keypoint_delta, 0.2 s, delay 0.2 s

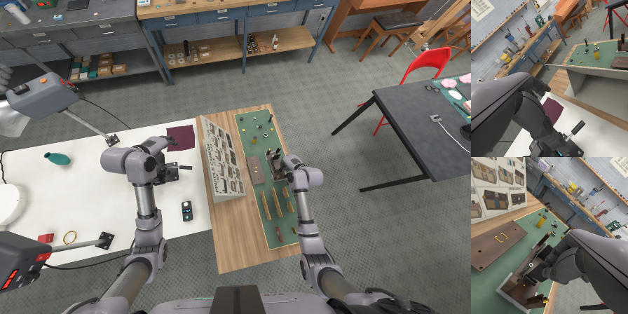R 264 825 264, -1 100 6, -31 -6 95, 0, tips 14 40 125, 21 53 126, 5 54 125, -12 42 56, -28 40 51. L -285 620 251, 0 100 0, -29 0 -96, 96, tips 15 12 123, 26 -105 124, 5 -106 125, -16 -106 122, -40 -102 103. Base. Head -3 69. Camera 939, 0 93 36, 100 0 0

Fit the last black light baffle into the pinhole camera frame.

R501504499498500501498500501t502512496i499491497m500496498r500499500l500500500 L500500500
